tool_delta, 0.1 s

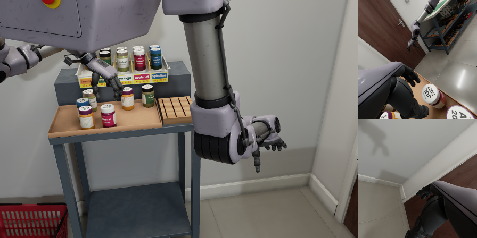R 284 624 923, 27 96 5, 55 -20 81, 96, tips 15 -12 123, 26 105 124, 5 106 125, -16 106 122, -40 102 103. L -273 459 1097, 0 100 0, -98 0 22, 56, tips 15 -11 125, 24 -82 126, 5 -82 125, -11 -40 66, -27 -38 60. Base. Camera 1365, -1 45 89, 100 2 0

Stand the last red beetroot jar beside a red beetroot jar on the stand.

R500501500500500500500 L515498508501500505501t500500500i500500500m500500500r500500500l500500499 B500500500
